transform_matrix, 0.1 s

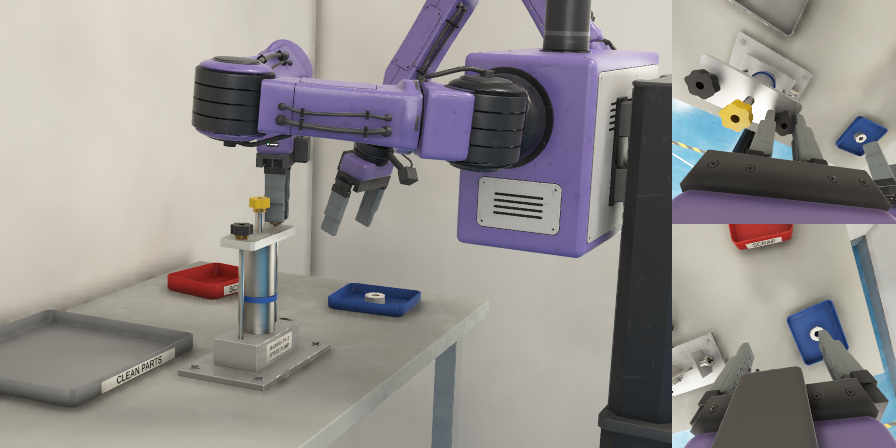R 465 -176 983, 34 -3 -94, -10 -99 0, 94. L 450 80 1039, 1 0 -100, 37 -93 0, 26. Base. Camera -411 1482 1348, 47 -86 -19, -88 -48 3
right matrix: 0.935 -0.100 0.341 0.465 -0.095 -0.995 -0.033 -0.176 0.343 -0.001 -0.939 0.983; gripper: 0.094
left matrix: 0.928 0.372 0.006 0.450 0.372 -0.928 0.003 0.080 0.006 -0.001 -1.000 1.039; gripper: 0.026
base: 0.000 0.000 0.000

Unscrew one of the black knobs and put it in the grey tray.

right matrix: 0.935 -0.100 0.341 0.466 -0.094 -0.995 -0.033 -0.176 0.342 -0.001 -0.940 0.983
left matrix: 0.539 0.842 0.002 0.452 0.842 -0.539 0.006 0.080 0.006 -0.001 -1.000 1.039; gripper: 0.000
